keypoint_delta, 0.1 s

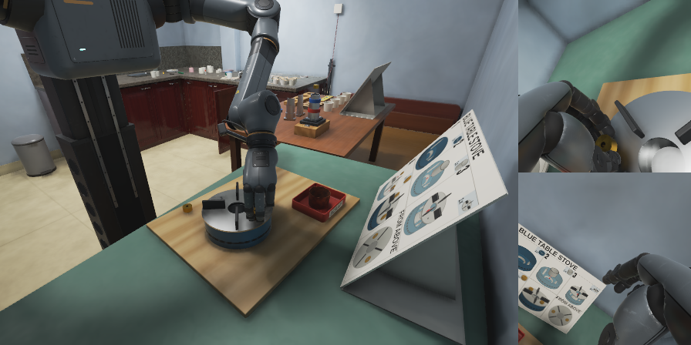R 69 -133 503, 0 100 0, 83 0 -56, 96, tips 17 -13 122, 29 106 123, 6 107 125, -18 107 121. L -12 340 455, 1 100 0, -1 0 100, 15, tips 17 -30 123, 25 -62 124, 6 -63 124, -13 -42 57. Camera 424, 0 47 88, 100 1 0

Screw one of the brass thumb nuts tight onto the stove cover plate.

R501500500 L503501500503500485497500515t502481494i499510497m500509496r500500500
